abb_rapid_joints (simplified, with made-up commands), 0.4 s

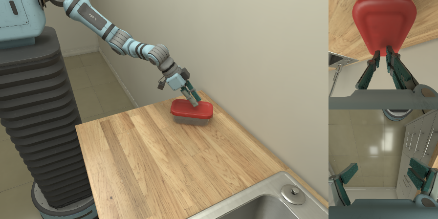R joints 70 0 45 0 -115 0, 553 -212 216, 0 0 -100, 0 100 0, 120. L joints 26 40 71 10 -73 43, 479 582 102, 37 50 -78, -81 59 -1, 16. Torso joints 488. Camera 1077 155 621, -71 35 -62, 44 90 1
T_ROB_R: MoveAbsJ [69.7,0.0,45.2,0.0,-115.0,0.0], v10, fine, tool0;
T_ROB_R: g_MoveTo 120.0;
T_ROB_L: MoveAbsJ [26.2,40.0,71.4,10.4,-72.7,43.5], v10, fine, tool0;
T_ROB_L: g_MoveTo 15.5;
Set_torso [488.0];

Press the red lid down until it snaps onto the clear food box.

T_ROB_R: MoveAbsJ [69.9,-0.1,44.9,-0.1,-114.8,0.0], v10, fine, tool0;
T_ROB_L: MoveAbsJ [26.2,38.5,68.1,8.9,-69.5,43.8], v40, fine, tool0;
T_ROB_L: g_MoveTo 0.0;
